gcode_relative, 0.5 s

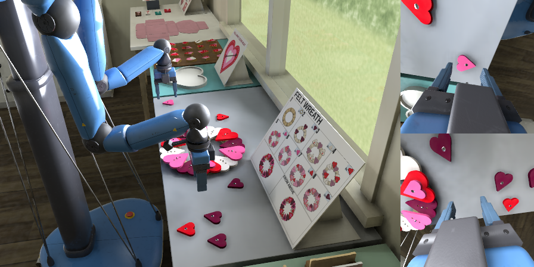R 419 -300 68, 0 0 -100, 10 -99 0, 61. L 308 360 46, 0 0 -100, -99 -11 0, 68. Base. Camera 392 -1194 795, 3 85 -53, 100 -7 -4

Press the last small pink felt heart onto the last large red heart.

T2 G91 G1 X1.7 Y0.9 Z-29.9 A-0.1 B0.1 C0.0 S43.2
